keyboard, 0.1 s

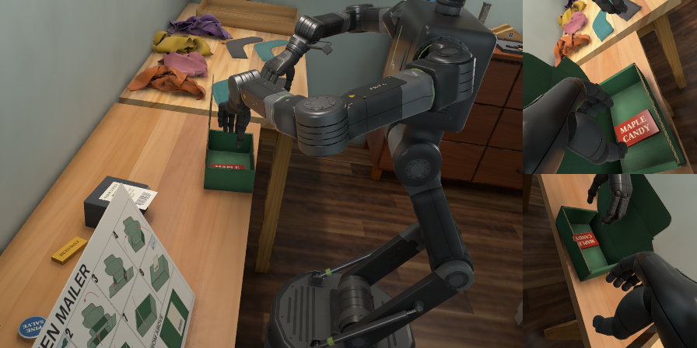R 130 601 1425, -3 100 -3, -74 -4 -67, 53, tips 15 13 124, 21 81 125, 4 81 125, -12 82 122, -28 84 110. L 20 640 1199, -1 100 2, 18 2 -98, 57, tips 15 -12 125, 21 -84 126, 4 -84 126, -13 -84 122, -27 -85 109. Base. Camera 1580, 7 53 84, 99 -13 0

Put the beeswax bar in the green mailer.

R> a4 r22 s3 k1 q2 j1 L> d6 r16 s11 i1 q2 x12 thumb 1 -11 -2 index 0 8 -1 middle 0 4 -1
